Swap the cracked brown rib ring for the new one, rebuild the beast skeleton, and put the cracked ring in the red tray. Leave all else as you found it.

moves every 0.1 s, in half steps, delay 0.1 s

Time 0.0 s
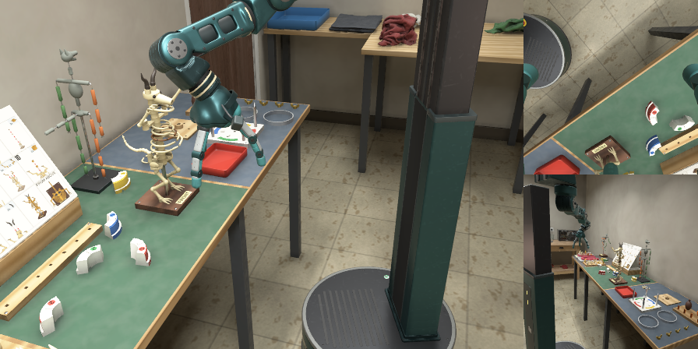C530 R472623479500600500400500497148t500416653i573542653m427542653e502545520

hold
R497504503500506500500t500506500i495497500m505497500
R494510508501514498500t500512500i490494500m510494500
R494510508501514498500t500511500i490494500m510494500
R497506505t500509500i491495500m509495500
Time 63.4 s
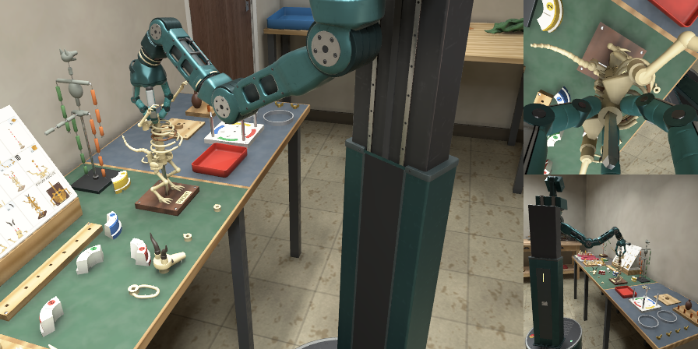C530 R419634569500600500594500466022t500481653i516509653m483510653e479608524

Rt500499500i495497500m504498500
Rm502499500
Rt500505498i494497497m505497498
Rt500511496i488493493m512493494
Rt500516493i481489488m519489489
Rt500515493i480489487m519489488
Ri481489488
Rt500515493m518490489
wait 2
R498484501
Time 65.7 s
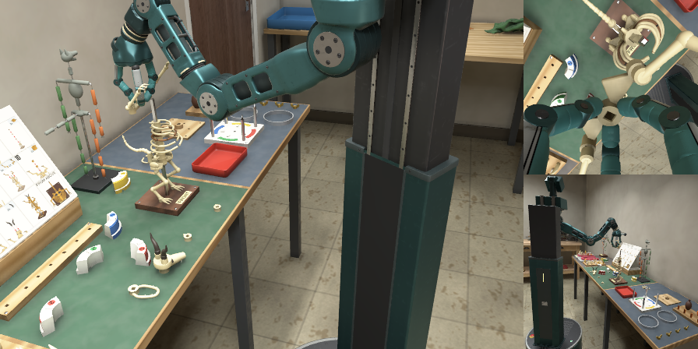C530 R416617546500600502598500483018t500482652i514508652m485509652e472608514

R483568413498480501500
R483568415498480501500i481490489m519491489
R485568415498480501500i482490489m519491489
R484570417498480501500i482490489m519491489
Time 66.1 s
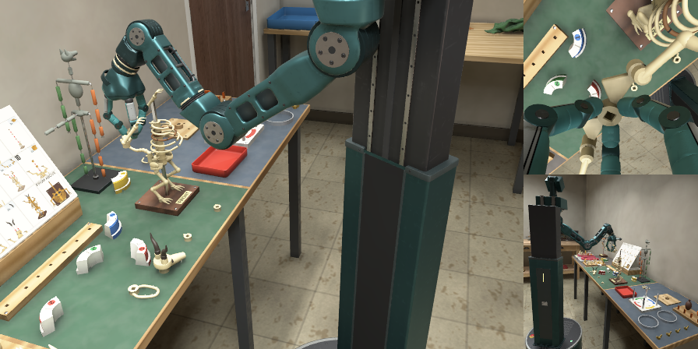C530 R412631527500600501600500497018t500482652i514508652m485509652e475619503

R484572417500480500500i481490489m519491489
R484572417500480500500t500516492i481491489m519491489
R484572417498480501500i482491489m519491489
R485572419498480501500i482491489m519491489
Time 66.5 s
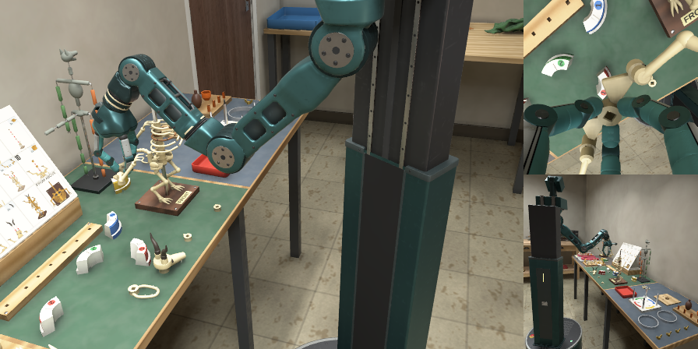C530 R409649508500600500599500514018t500482652i514508652m485509652e479627493

R485572419500482500500i481491489m519491489
R485572419500482500500i481491489m519491489
R485572419500480500500i482491489m519491489
R485574421498480501500i482491489m519491489
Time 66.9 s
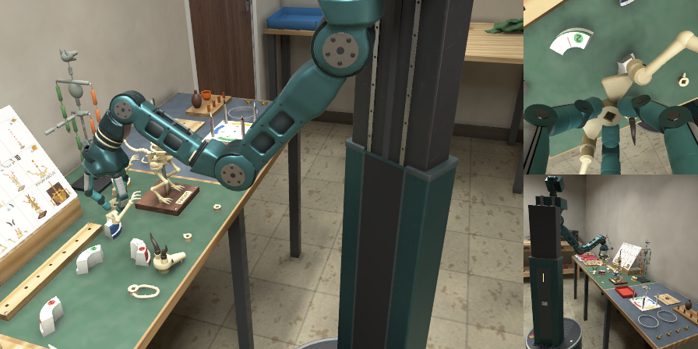C530 R406662493500600500597500526018t500482652i514508652m485509652e482631484

R485574421498482501500i482491489m519492489
R486578423501482502500i482491489m519492489
R487578427501482502500i482491489m519492489
R489580437498484501500i482491489m519492489
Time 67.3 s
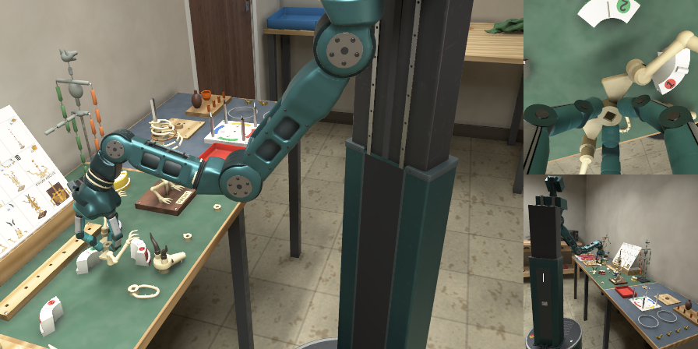C530 R402678476500600500592500539018t500482652i514508652m485509652e483633477

R491574451498488501500i482491489m519492489
R494556471i482491489m519492489
R496536485501496502500i482491489m519492489
R498518494i482491489m519492489
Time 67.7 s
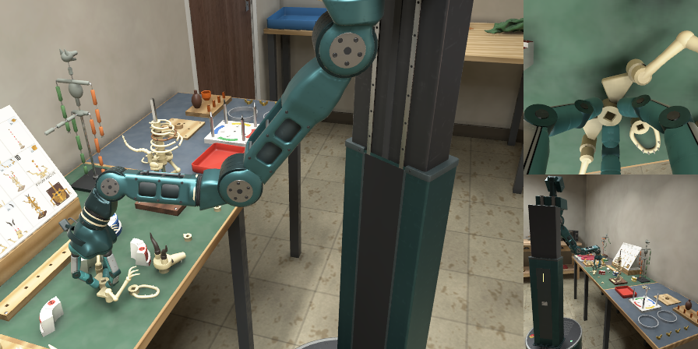C530 R401692467501600500589499545018t500482652i514508652m485509652e482632475

Ri482491489m519492489
Ri482492490m519492489
Ri482492490m519492489
Ri482492490m519492489
R501508502500502500500i482492490m519492489
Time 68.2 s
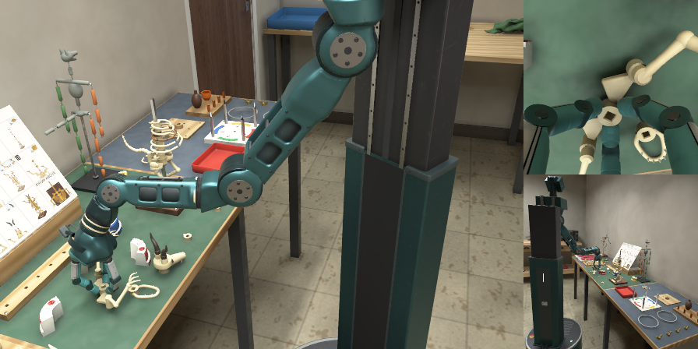C530 R401694467500600500589500546018t500482652i514508652m485509652e482632475

R502516501499504498500i482492490m519492489
R502520501499504498500i482492490m519492489
R501518502t500512494i486494492m515494492
R500512500t500504498i495498498m505498498
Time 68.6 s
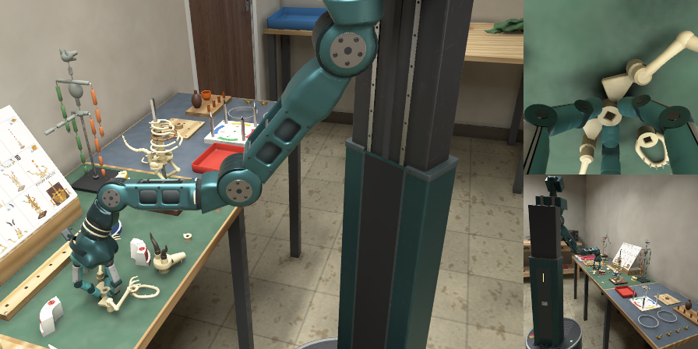C530 R401698467501600500590499544018t500482652i514508652m485509652e482632475

R500504500t500499500i501500500m499500500
Rt500499500
Rt500498500i501501500m499501500
Rt500498500i502501500m498501500
Rt500495500i506504500m495503500
Rt500494500i507504500m494503500
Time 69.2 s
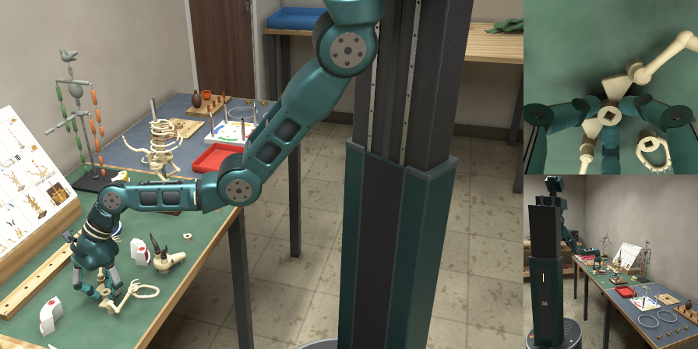C530 R401698467501600500590499544024t500479652i517510653m482510653e482632475

Rt500496500
hold
hold
hold
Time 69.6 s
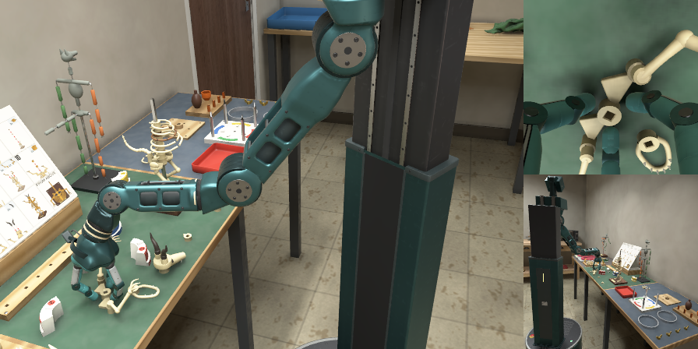C530 R401698467501600500590499544036t500474652i523513653m477513653e482632475

R500488500
R500472500
R500454500
R501442502t500499500
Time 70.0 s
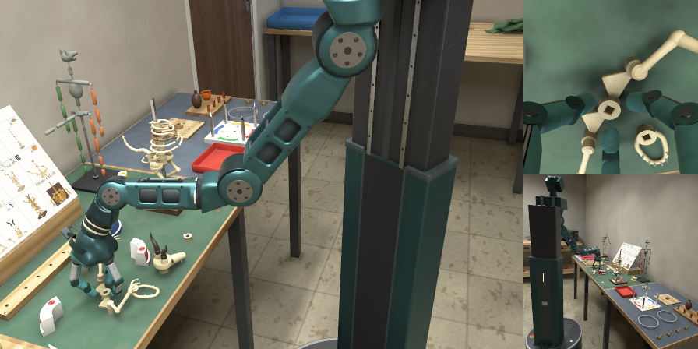C530 R401693467501600500590499544036t500474652i523513653m477513653e482633475

R503428518
R504420536500498500500
R507418558500496500500
R509420572499494498500
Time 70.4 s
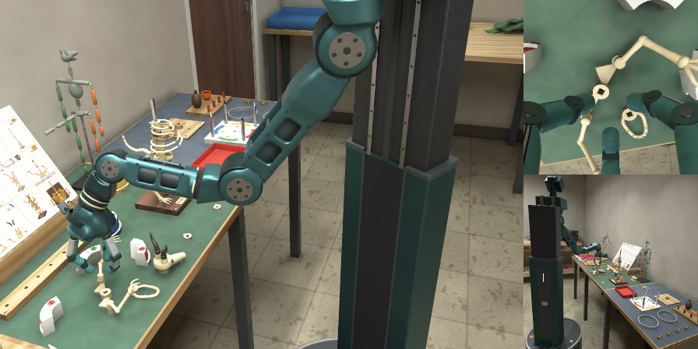C530 R402677474500600500589500545037t500473652i523513653m477513653e482632478

R510424582499494498500
R511428586499494498500
R511430588500494500500
R511432588500494500500
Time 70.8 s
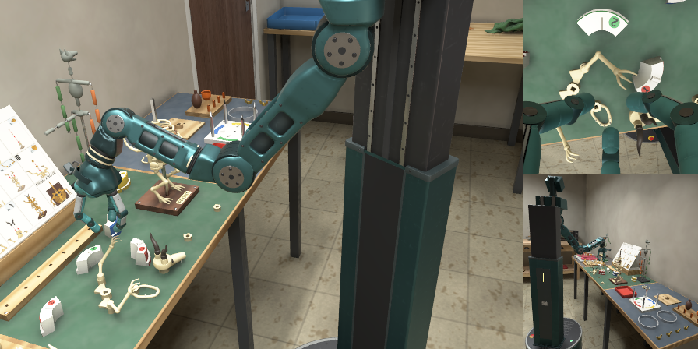C530 R404660494500600499587500550037t500473652i523513653m477513653e479629487

R510432591500494500500
R510434591500492500500
R512436590502492499500
R512436590501494498500
